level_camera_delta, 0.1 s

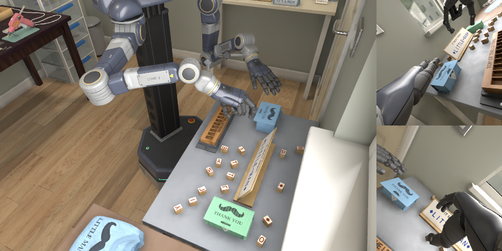R 138 643 720, 25 97 -6, 94 -26 -24, 60, tips 15 9 124, 24 84 126, 6 84 125, -10 40 66, -21 39 59. L 250 719 931, 12 91 -39, -29 41 87, 29, tips 56 -104 74, 27 -142 98, 4 -153 102, -18 -145 97, -40 -123 85. Base. Camera 779, -4 69 72, 100 6 0

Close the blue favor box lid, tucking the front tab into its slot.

R500500500500500500499t500501500i500500500m500500500r500500500l500500500 L501481549504492502501t500500499i500499500m500500500r500501501l500500500 B500500500
